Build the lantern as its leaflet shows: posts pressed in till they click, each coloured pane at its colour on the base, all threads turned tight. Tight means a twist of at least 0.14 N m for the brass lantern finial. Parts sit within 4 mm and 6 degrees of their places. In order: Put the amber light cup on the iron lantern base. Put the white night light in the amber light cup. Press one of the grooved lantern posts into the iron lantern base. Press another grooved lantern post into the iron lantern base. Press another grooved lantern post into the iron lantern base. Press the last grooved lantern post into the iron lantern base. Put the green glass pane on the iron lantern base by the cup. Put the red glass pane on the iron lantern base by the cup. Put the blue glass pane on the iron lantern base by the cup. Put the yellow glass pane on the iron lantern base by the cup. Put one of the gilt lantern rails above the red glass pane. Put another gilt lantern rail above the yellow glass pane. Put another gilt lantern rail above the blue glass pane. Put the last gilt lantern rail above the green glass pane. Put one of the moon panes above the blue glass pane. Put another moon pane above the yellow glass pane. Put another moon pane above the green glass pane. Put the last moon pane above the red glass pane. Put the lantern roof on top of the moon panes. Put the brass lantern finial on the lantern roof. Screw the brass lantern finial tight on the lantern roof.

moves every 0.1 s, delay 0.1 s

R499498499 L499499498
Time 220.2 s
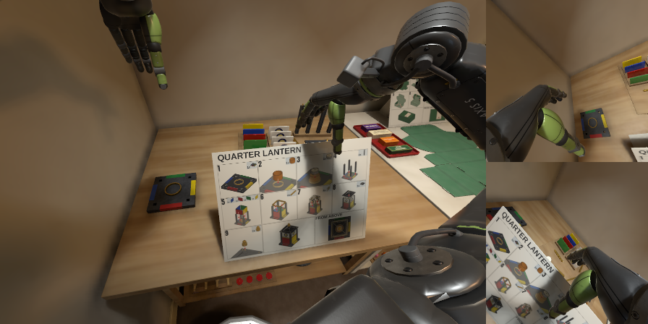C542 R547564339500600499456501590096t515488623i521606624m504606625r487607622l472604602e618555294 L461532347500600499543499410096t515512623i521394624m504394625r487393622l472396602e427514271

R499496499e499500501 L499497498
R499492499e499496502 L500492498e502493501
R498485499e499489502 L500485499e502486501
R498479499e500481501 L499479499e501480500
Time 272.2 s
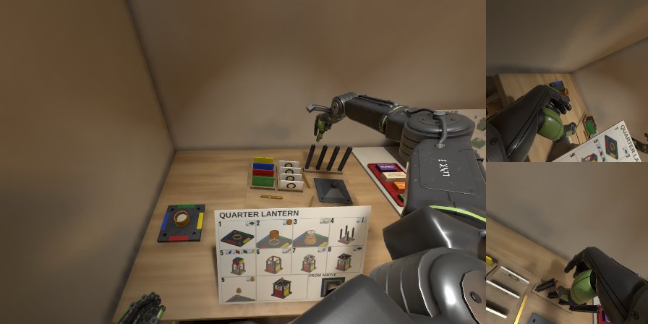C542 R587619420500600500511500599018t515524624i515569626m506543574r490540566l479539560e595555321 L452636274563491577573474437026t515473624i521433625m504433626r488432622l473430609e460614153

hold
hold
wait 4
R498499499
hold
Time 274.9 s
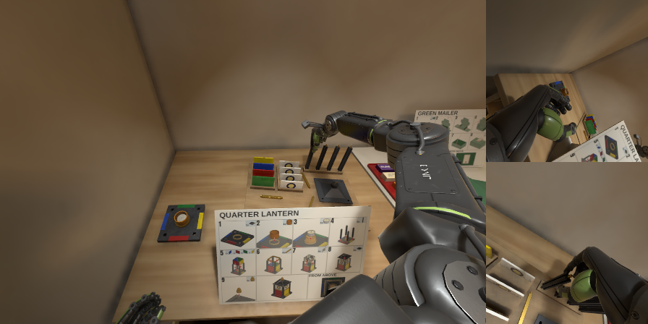C542 R587634419501600500510500600012t515527625i516565626m506543574r490540566l479539560e592561323 L452636274563491577573474437026t515473624i521433625m504433626r488432622l473430609e460614153

Rt499506500i500494500
Rt500505500i501493500
Ri501496500
Rt501511496i502487495m500500499r500500499l500500499
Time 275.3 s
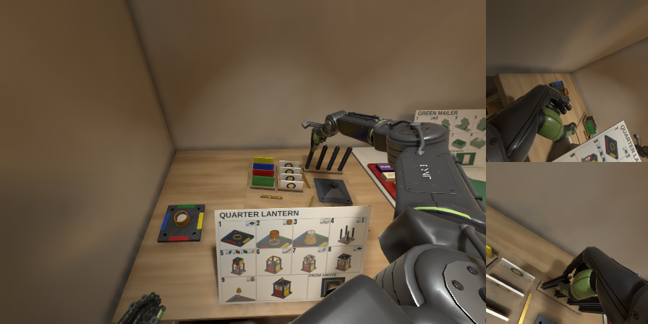C542 R587634419501600500510500599005t515532625i516559627m506543574r490540566l479539560e592561323 L452636274563491577573474437026t515473624i521433625m504433626r488432622l473430609e460614153

Rt502523491i504477490m500500497r500500497l500500497
Rt504533485i506469483l501500497
R499494499m500500497r500500497e500496501
R499486499t504533485i506469484m500500497r500500497l501501498e502491499
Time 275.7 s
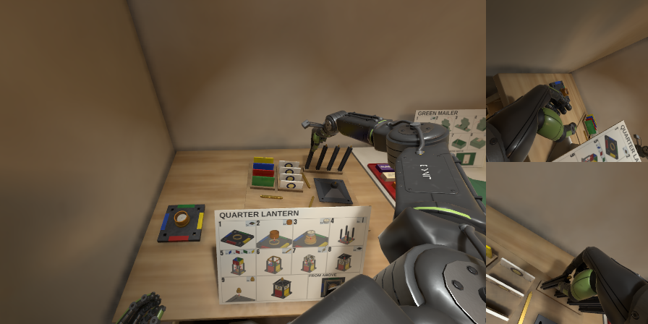C542 R587634419501600500510500599002t515533624i516557625m506544571r490540563l479539557e592561323 L452636274563491577573474437026t515473624i521433625m504433626r488432622l473430609e460614153

R498476499m500500497l500500498
R497467497500499500500m500500497r500500497l500500498
R490461495500497500500t505534484i507467482m500500497r500500497l500500498
R480460491500494500500m500500497l500501498
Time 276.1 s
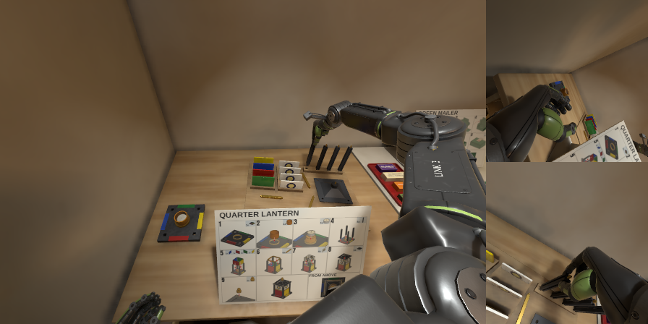C542 R586623419501600500509500600002t515534624i516557626m507544568r490540560l479540555e594557322 L452636274563491577573474437026t515473624i521433625m504433626r488432622l473430609e460614153

R467467487500490500500m500500497r500501497l500501498
R458478483500487500500m500500497l500501498e507490494
R453489481499485500500e503491496
R451496480499485500500
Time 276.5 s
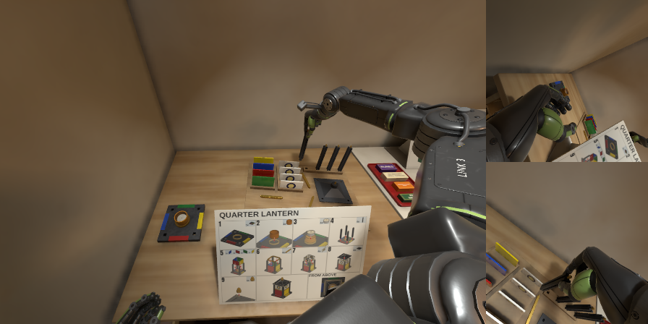C542 R573612414501600501496499600002t515534624i516557626m507544565r490541557l479541552e598551318 L452636274563491577573474437026t515473624i521433625m504433626r488432622l473430609e460614153

R451499481500485500500m500501499r499501499l500501499
R451499481500485500500
R451499480500484501500
R450499480500484501500r500502499e491495506
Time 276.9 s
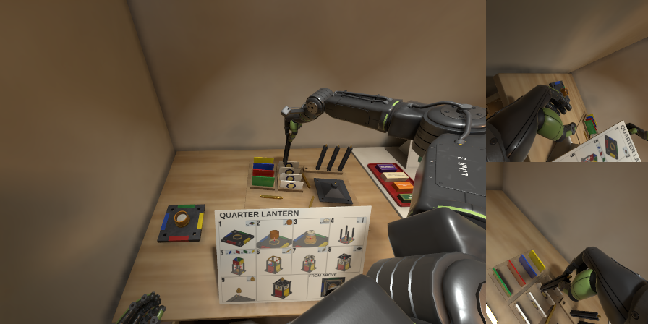C542 R549611405501600500470500595002t515534624i516557626m507545563r490542556l478542551e597550319 L452636274563491577573474437026t515473624i521433625m504433626r488432622l473430609e460614153

R450498480500485500500
R451498480500485500500
R451499481500485500500
R451499481500485500500
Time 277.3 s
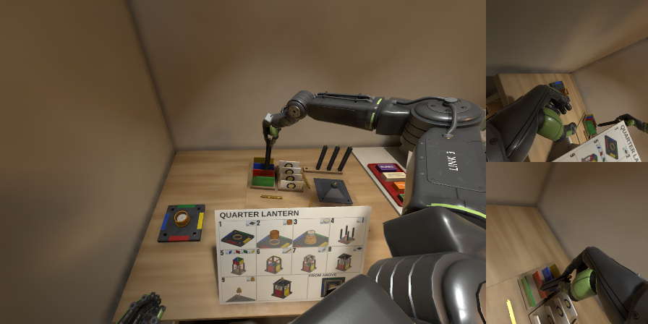C542 R531611398501600501451500587002t515534624i516557626m507545563r490543556l478542551e593548322 L452636274563491577573474437026t515473624i521433625m504433626r488432622l473430609e460614153

R451499480500485501500e480496511
R452499480500485501500
R451498480500484500500
R451499480500484500500
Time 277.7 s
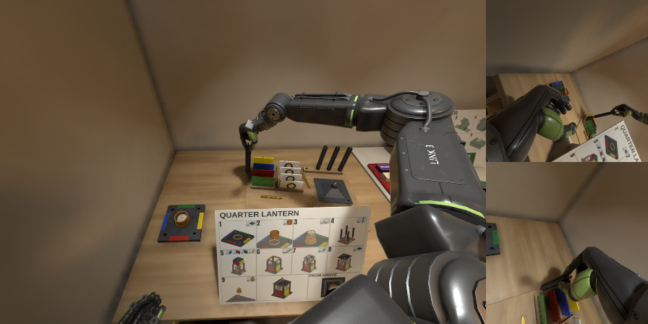C542 R509611391500600501432499574002t515534624i516557626m507545563r490543556l478542551e584547327 L452636274563491577573474437026t515473624i521433625m504433626r488432622l473430609e460614153

R451498480500485500500e471499511
R451499480500485500500e470500510
R451498480500485500500e469502509
R451498480500485501500e466504509
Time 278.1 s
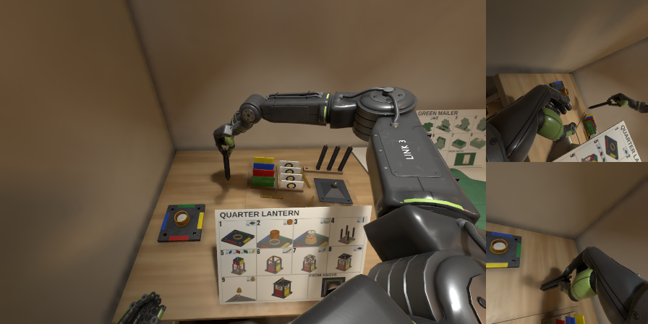C542 R485611381500600500415500553002t515534624i516557626m507545563r490543556l478542551e572547332 L452636274563491577573474437026t515473624i521433625m504433626r488432622l473430609e460614153

R452499481500485501500e465504507
R452499480500485500500e461505506
R453499480500485500500e461508504
R452498480501485501500e460509502
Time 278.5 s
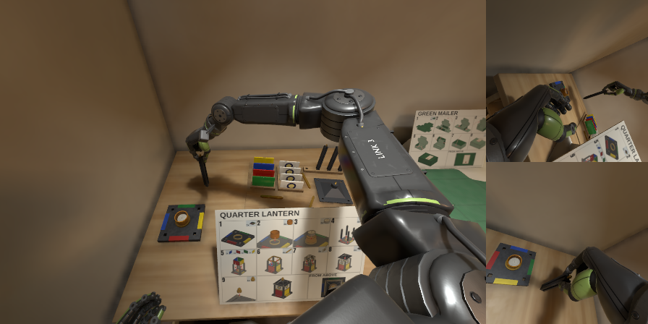C542 R464611373500600500405500532002t515534624i516557626m507545563r490543556l478542551e556549335 L452636274563491577573474437026t515473624i521433625m504433626r488432622l473430609e461614153

R452500480501485501500e459510499
R453501481500485500500
R456508482500486500500t506534484
R460518483500487500500
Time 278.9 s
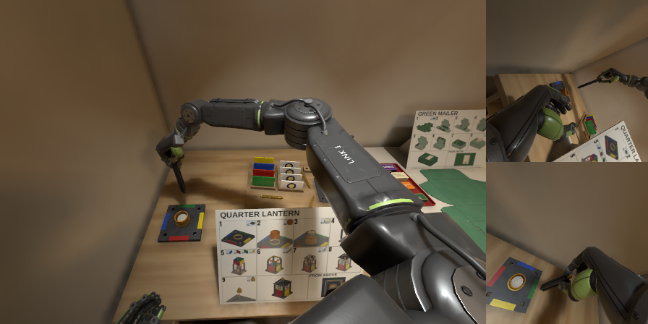C542 R442612366500600500400500509002t515534624i516557626m507545563r490543556l478542551e537554335 L452636274563491577573474437026t515473624i521433625m504433626r488432622l473430609e461614153

R470526487500490500500
R482529492501495501500
R493527496501498501500
R499520499
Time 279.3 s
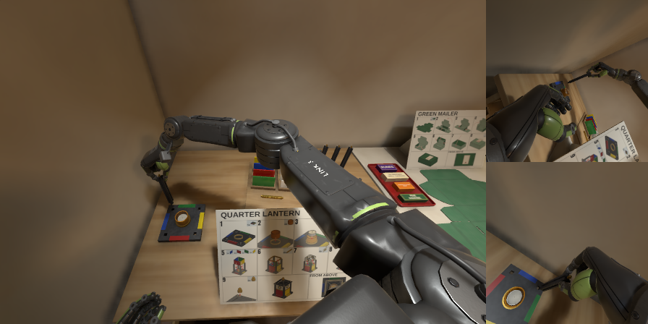C542 R431623361500600500400500497002t515534624i516557626m507545563r490543556l478542551e523564332 L452636274563491577573474437026t515473624i521433625m504433626r488432622l473430609e461614153

R500511500e496504498
hold
R501499499
hold
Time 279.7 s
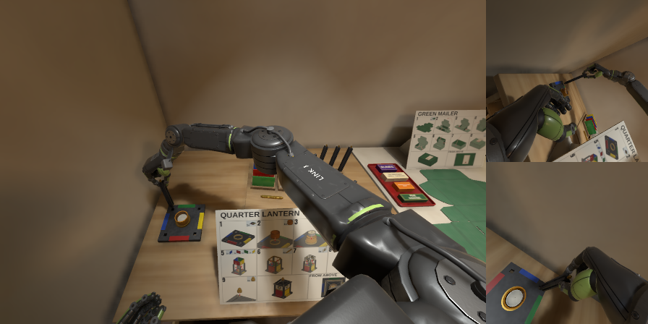C542 R430629361500600500400500497002t515534624i516557626m507545563r490543556l478542551e520567330 L452636274563491577573474437026t515473624i521433625m504433626r488432622l473430609e461614153

hold
hold
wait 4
R502499500
hold
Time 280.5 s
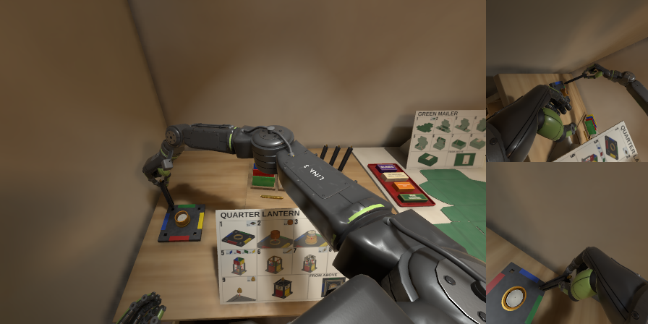C542 R430629361499600500400500497002t515534624i516557626m507545563r490543556l478542551e521567331 L452636274563491577573474437026t515473624i521433625m504433626r488432622l473430609e461614153

R502499499
hold
hold
R500501499500501500500
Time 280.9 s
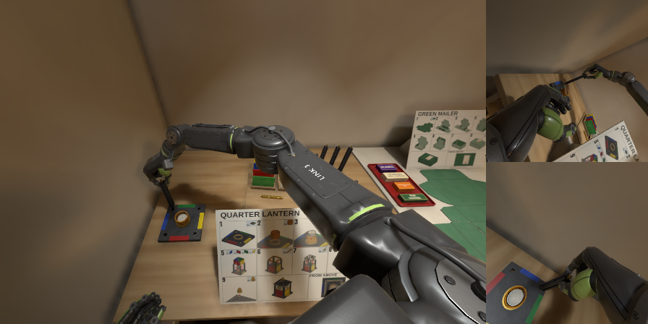C542 R431629361499600500400500497002t515534624i516557626m507545563r490543556l478542551e521567331 L452636274563491577573474437026t515473624i521433625m504433626r488432622l473430609e461614153

R498503499499503500500
R498504499499503500500
R499504500500503501500
R500502500
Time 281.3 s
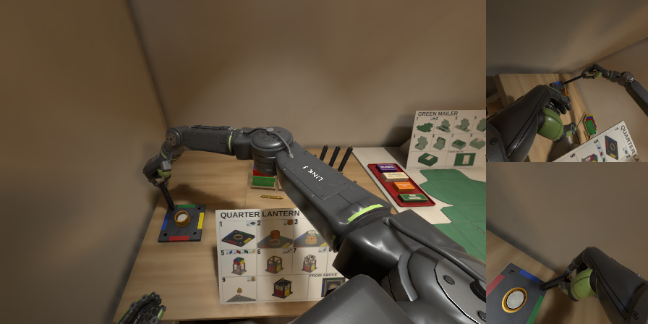C542 R430631361500600499400500500002t515534624i516557626m507545563r490543556l478542551e520568330 L452636274563491577573474437026t515473624i521433625m504433626r488432622l473430609e461614153

hold
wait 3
R501499499
R501500499
R501502500500501499500
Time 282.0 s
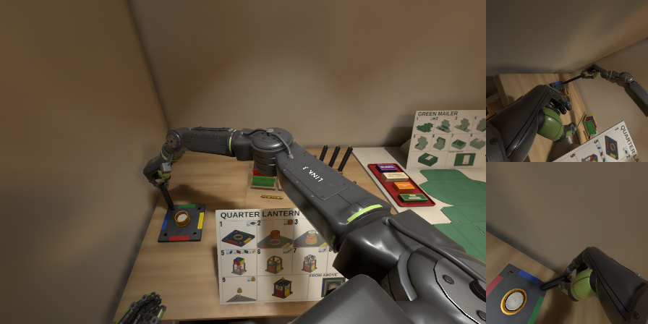C542 R430632361499600500400499501002t515534624i516557626m507545563r490543556l478542551e520568330 L452636274563491577573474437026t515473624i521433625m504433626r488432622l473430609e461614153

R501504500
R500504499500500500500
R501504499
hold
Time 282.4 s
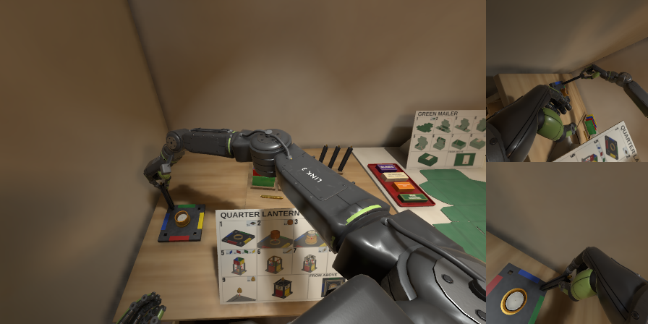C542 R430633361499600500400499502002t515534624i516557626m507545563r490543556l478542551e520569330 L452636274563491577573474437026t515473624i521433625m504433626r488432622l473430609e461614153

R502504499
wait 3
R501499499
R502495499
R501494500500500501500
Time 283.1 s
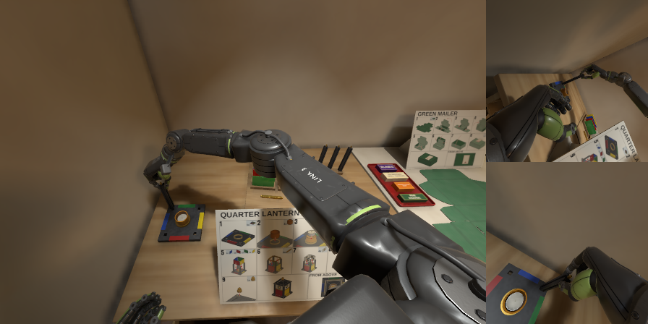C542 R430633361499600500400499502002t515534624i516557626m507545563r490543556l478542551e520569330 L452636274563491577573474437026t515473624i521433625m504433626r488432622l473430609e461614153

R501495500
R501498499
R501500499
R501502499
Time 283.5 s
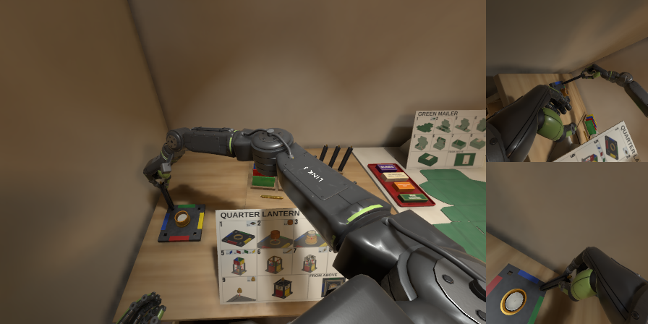C542 R430632361499600500400499502002t515534624i516557626m507545563r490543556l478542551e521568330 L452636274563491577573474437026t515473624i521433625m504433626r488432622l473430609e461614153

R501504499
R501505499
R501504499
hold
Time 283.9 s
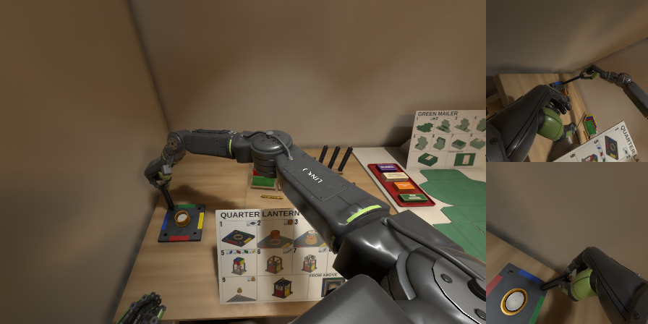C542 R430634361499600500400499502002t515534624i516557626m507545563r490543556l478542551e520570330 L452636274563491577573474437026t515473624i521433625m504433626r488432622l473430609e461614153

hold
hold
Rt506533484
hold
hold
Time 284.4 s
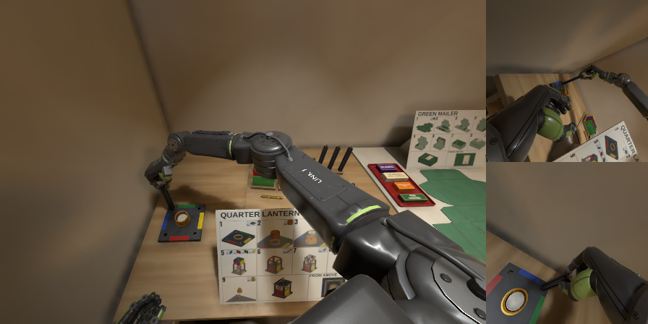C542 R430635361499600500400499502002t516534624i516557626m507545563r490543556l478542551e520570330 L452636274563491577573474437026t515473624i521433625m504433626r488432622l473430609e461614153

R501502500
R501506500
R501508499
R501509499
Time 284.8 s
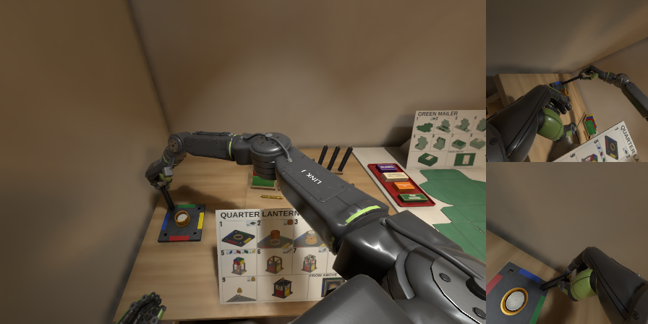C542 R430636361498600500400498502002t517534624i516557626m507545563r490543556l478542551e520571330 L452636274563491577573474437026t515473624i521433625m504433626r488432622l473430609e461614153

R502512498
R502514499
hold
Rt503533484
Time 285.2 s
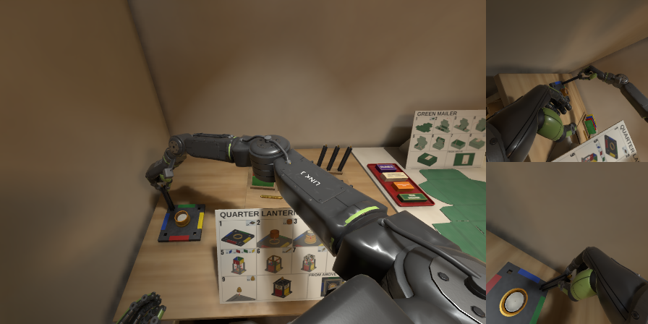C542 R429637362497600500400497502002t517534624i516557626m507545563r490543556l478542551e519572330 L452636275563491577573474437026t515473624i521433625m504433626r488432622l473430609e460614154

R501510499
R502507499
R502502499
R501498499
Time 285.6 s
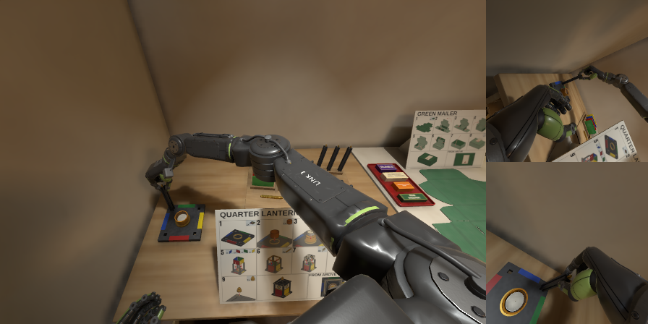C542 R429636362498600500400498502002t517534624i516557626m507545563r490543556l478542551e519572330 L452636275563491577573474437026t515473624i521433625m504433626r488432622l473430609e461614154

R501497499
R501496498
hold
R501496499
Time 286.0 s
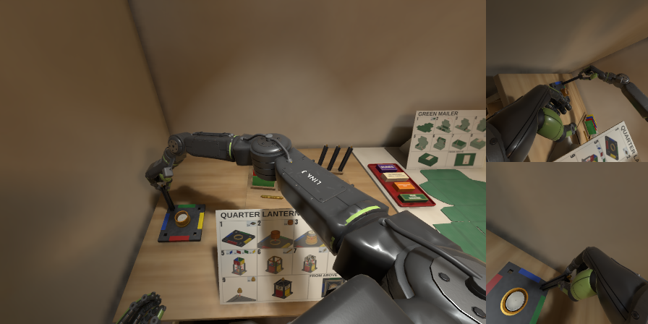C542 R430636361499600500400499502002t517534624i516557626m507545563r490543556l478542551e520571330 L452636274563491577573474437026t515473624i521433625m504433626r488432622l473430609e461614153

hold
hold
hold
R501498499
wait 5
R501498499
hold
R501499499t502524490i505475488
Rt500507498i501492498
Rt500499500i500501500
Rt500497500i500503500
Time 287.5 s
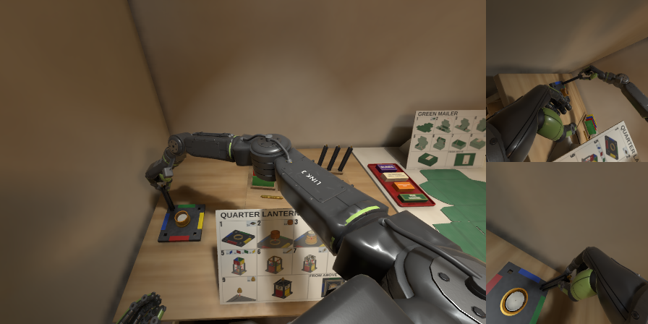C542 R430636361498600500400498502003t517534624i516558626m507545563r490543556l478542551e520572330 L452636274563491577573474437026t515473624i521433625m504433626r488432622l473430609e461614153

Rt500495499i499506499m500500501
Rt499489500i499512499m500501503r500499502l500500503
Rt499491500m500500505r500498506l501498505
Rt499495501i500506500m500499507r500498504l501497505
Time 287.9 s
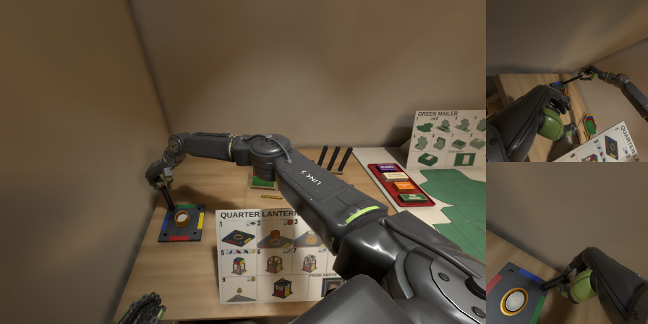C542 R430636361498600500400498502012t516528624i515564625m507545564r490543556l478542551e520572330 L452636274563491577573474437026t515473624i521433625m504433626r488432622l473430609e461614153

Rt499500500m500499504r500498507l501498505
Rl500500503
R501496499i500499500m499500502r500500504l500500502
R501488499r500500502l500500502
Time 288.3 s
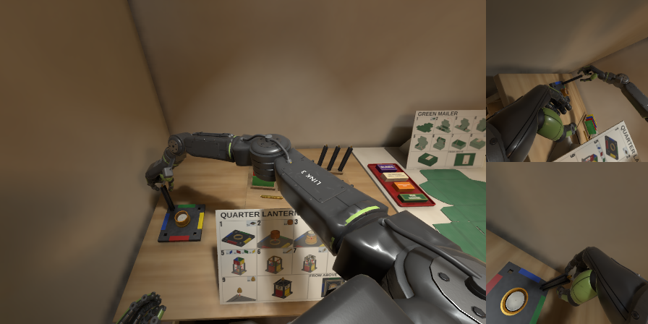C542 R430636361499600500400499502019t515523624i515571625m507544570r490540564l479539558e520572330 L452636274563491577573474437026t515473624i521433625m504433626r488432622l473430609e461614153

R501480499
R501474499m500500502r500500501
R501471499m500500502
R501476499
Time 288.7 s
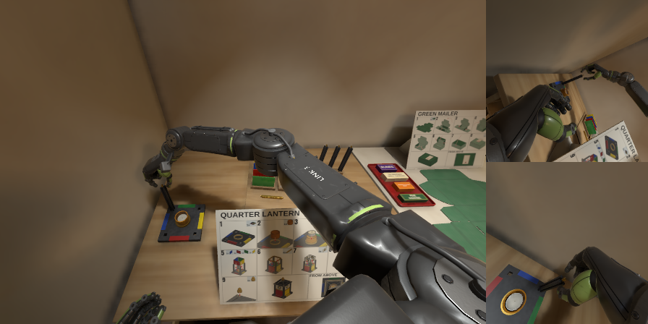C542 R430629361498600500400498502019t515524624i515570625m506544572r490540566l478539560e521568331 L452636274563491577573474437026t515473624i521433625m504433626r488432622l473430609e461614153

R501483500m500500502
R501491500
hold
hold
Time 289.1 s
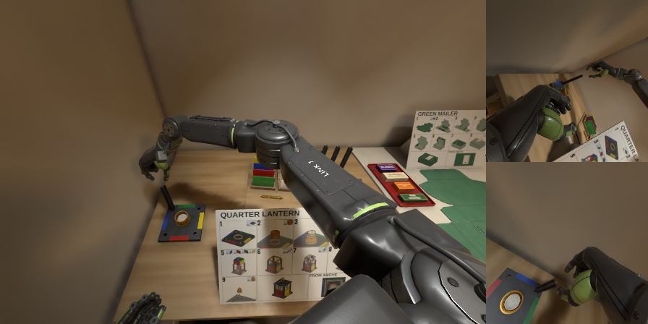C542 R430622361498600500400498502018t515524624i515570625m506544574r490540566l478539560e522564332 L452636274563491577573474437026t515473624i521433625m504433626r488432622l473430609e461614153

B499498499
B496490492
B491476482
B486465474
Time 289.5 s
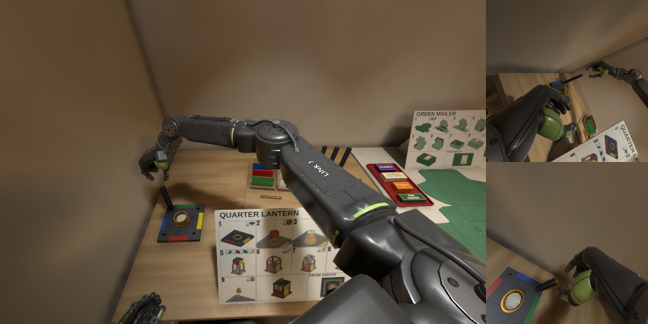C542 R430622361499600500400499502018t515524624i515570625m506544574r490540566l478539560e524564332 L453636274563491577573473437026t515473624i521433625m504433626r488432622l473430609e463614153

B485464473
B488471479
B494485490
hold
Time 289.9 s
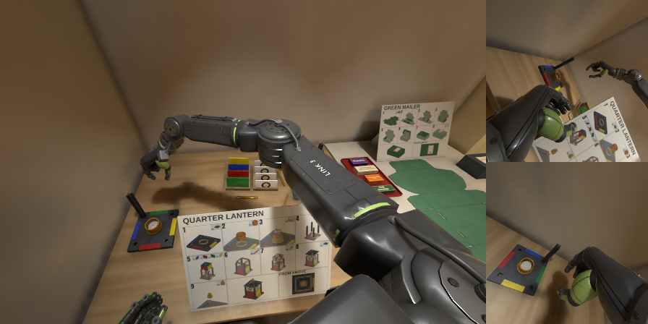C542 R429621361498600500400498502018t515524624i515570625m506544574r490540566l478539560e520564331 L452636274563492577573474437026t515473624i521433625m504433626r488432622l473430609e459614152

R489501497500500499500
hold
hold
hold
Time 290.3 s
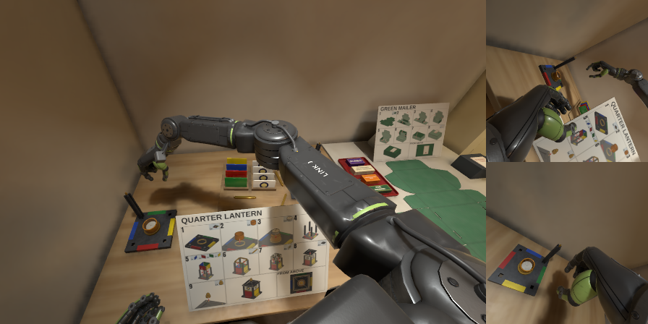C542 R430622361499600500400499502018t515524624i515570625m506544574r490540566l478539560e524564332 L453636274563491577573473437026t515473624i521433625m504433626r488432622l473430609e463614154

hold
R501499499
hold
hold
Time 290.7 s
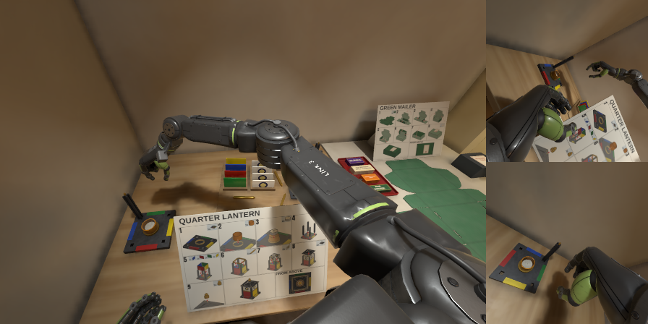C542 R430621361498600499400498502018t515524624i515570625m506544574r490540566l478539560e522564332 L452636274563491577573474437026t515473624i521433625m504433626r488432622l473430609e460614153

R508498503500503500500
R518498507500505500500
R528497512500508500500
R534497516500511500500
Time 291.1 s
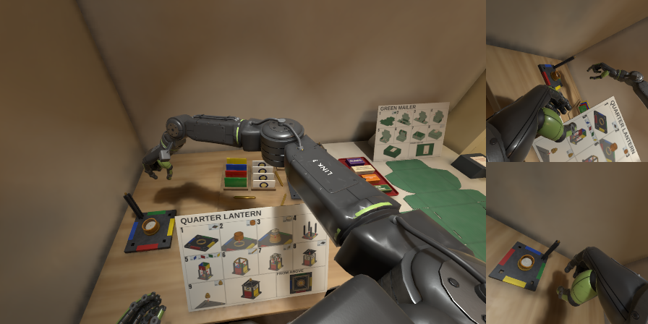C542 R434622363498600499400498506018t515524624i515570625m506544574r490540566l478539560e527563333 L452636274563491577573474437026t515473624i521433625m504433626r488432622l473430609e461614153

R541496519500513500500e539488508
R546497521500515500500e542487507
R548497522500516500500e541489504
R548497522499516500500e539490501
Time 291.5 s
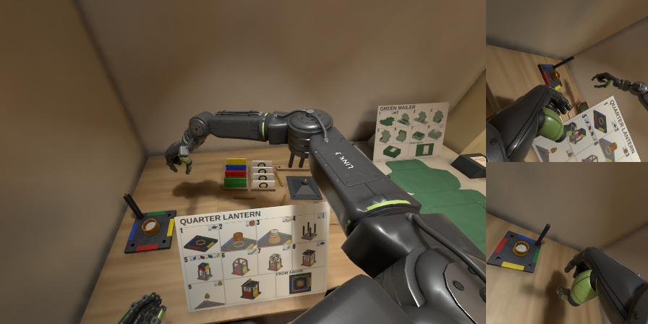C542 R450621371498600500403498526018t515524624i515570625m506544574r490540566l478539560e543559336 L452636274563491577573474437026t515473624i521433625m504433626r488432622l473430609e461614153

R548495522500516500500e537489499
R548496522500516499500e535492497
R548497522500516499500e532494496
R547497522500515500500e531493494
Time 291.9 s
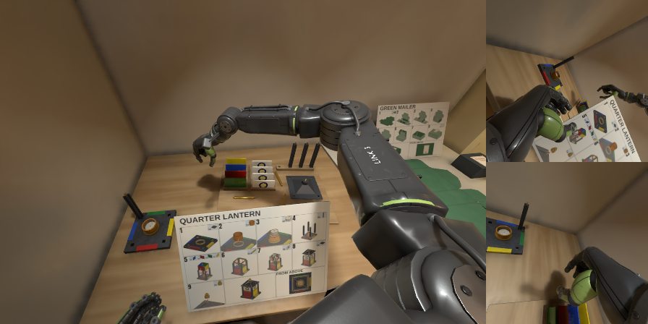C542 R472620381498600500413498549018t515524624i515570625m506544574r490540566l478539560e560555335 L452636274563491577573474437026t515473624i521433625m504433626r488432622l473430609e461614153

R547496522500515500500
R547496522500516499500
R548497522500516499500
R548497523500516500500
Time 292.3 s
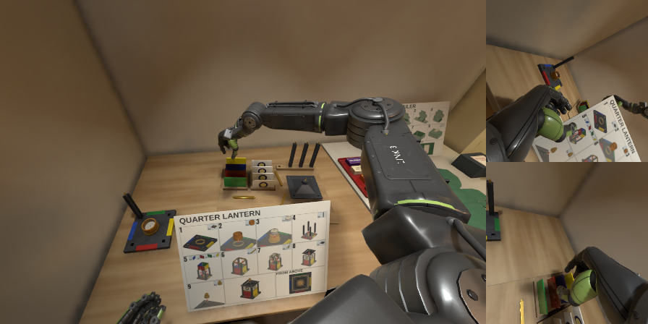C542 R493618391499600500427499568018t515524624i515570625m506544574r490540566l478539560e572552332 L452636274563491577573474437026t515473624i521433625m504433626r488432622l473430609e460614153

R547496523500516500500e520496492
R547496522499516499500
R547496522500516499500
R547497522500516499500
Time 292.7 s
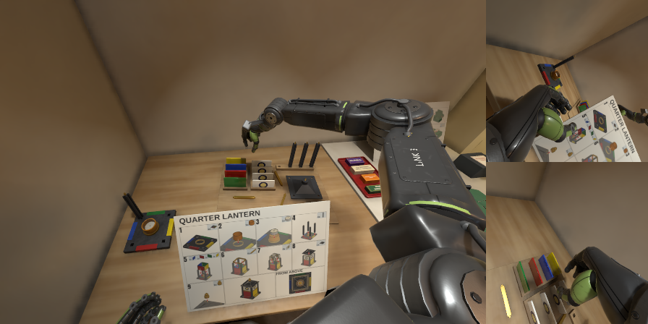C542 R514617401499600500446500584018t515524624i515570625m506544574r490540566l478539560e581552329 L452636274563491577573474437026t515473624i521433625m504433626r488432622l473430609e460614153

R547497523500516500500
R546497522500515500500e507499497
R547497522500516499500
R547495522500516499500
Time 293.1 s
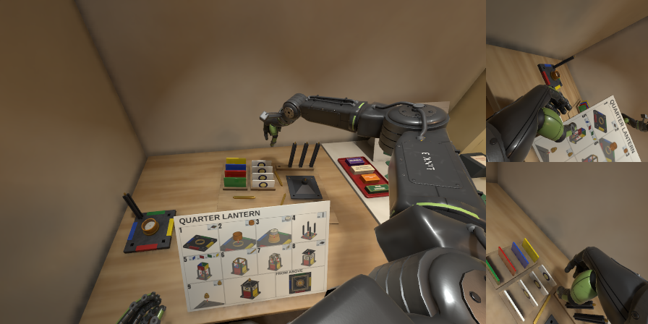C542 R532617409499600500464500593018t515524624i515570625m506544574r490540566l478539560e587553326 L452636274563491577573474437026t515473624i521433625m504433626r488432622l473430609e460614153

R547497521500516499500
R545497521501515499500
R538500518500513500500
R530504515500510500500
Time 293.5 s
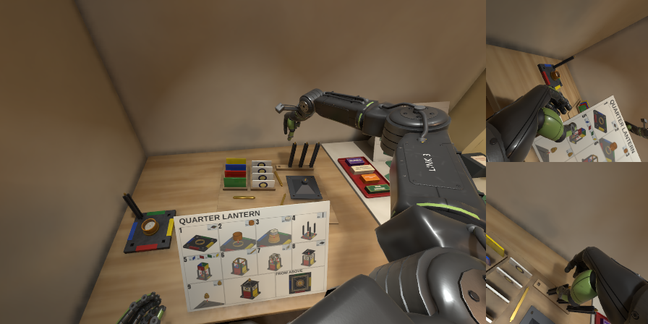C542 R556616420500600500490500600018t515524624i515570625m506544574r490540566l478539560e587554326 L452636274563491577573474437026t515473624i521433625m504433626r488432622l473430609e460614153

R517509509501506499500
R507511503501503499500e495502503
R502507500
hold
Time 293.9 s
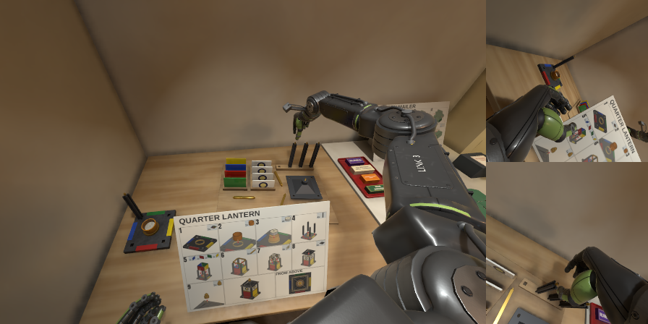C542 R565620424500600500501500600018t515524624i515570625m506544574r490540566l478539560e584556327 L452636274563492577573474437026t515473624i521433625m504433626r488432622l473430609e460614153

hold
hold
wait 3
R498498498
hold
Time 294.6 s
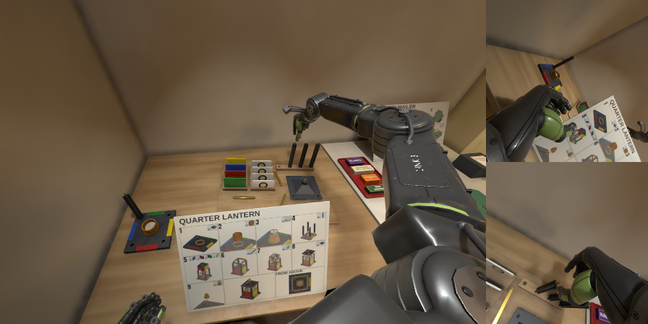C542 R565621424500600500501500600018t515524624i515570625m506544574r490540566l478539560e584556328 L452636274563491577573474437026t515473624i521433625m504433626r488432622l473430609e460614153

hold
hold
R501504497500501500500
R502510495
R501515496500501500500
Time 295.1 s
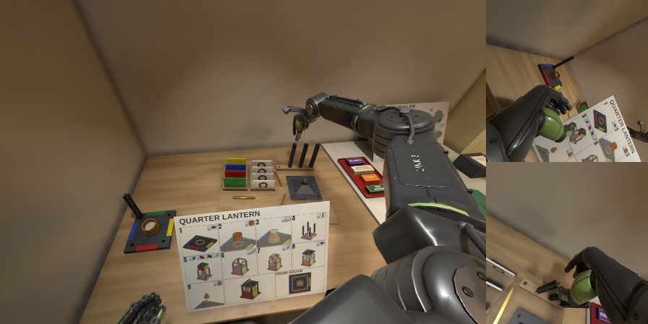C542 R565621424500600500501500600018t515524624i515570625m506544574r490540566l478539560e585557327 L452636274563491577573474437026t515473624i521433625m504433626r488432622l473430609e460614153

R501517497
R500519498
R499517499
R499514499
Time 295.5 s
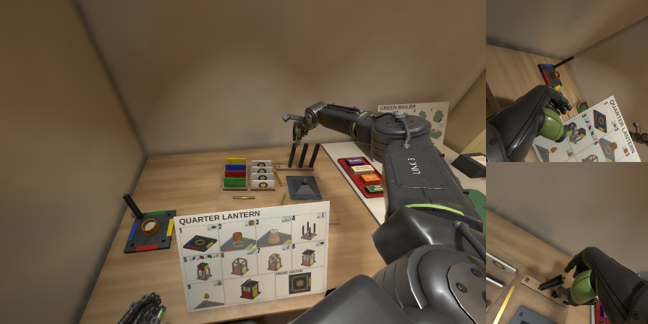C542 R566629423500600500503500600018t515524624i515570625m506544574r490540566l478539560e584560328 L452636274563491577573474437026t515473624i521433625m504433626r488432622l473430609e460614153

R499511499
R499505499
hold
hold
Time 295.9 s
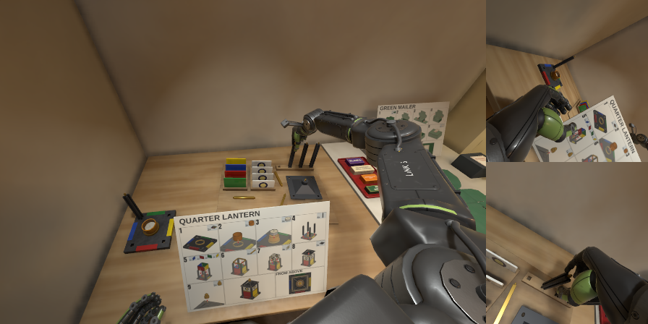C542 R566635423500600500502500600018t515524624i515570625m506544574r490540566l478539560e583563328 L452636274563491577573474437026t515473624i521433625m504433626r488432622l473430609e460614153

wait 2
Rt500504500i500496500
hold
Ri500495500
Rt500503500i500495500
